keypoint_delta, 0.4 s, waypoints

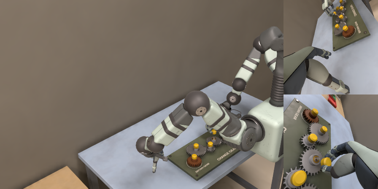R 300 1127 1458, 0 100 -1, -99 0 -12, 17, tips 13 24 104, 20 53 105, 5 54 105, -9 36 47. L 3 1070 1175, 1 100 0, -36 1 -93, 81, tips 12 10 103, 20 -89 104, 5 -89 105, -8 -34 55. Base. Camera 1209, -3 52 85, 100 6 0

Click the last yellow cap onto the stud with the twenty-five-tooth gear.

R499504481486500499515500500t502520493i498491497m500491496r500500500 L500500501t500500500i500501501m500500500r500500500 B500500500
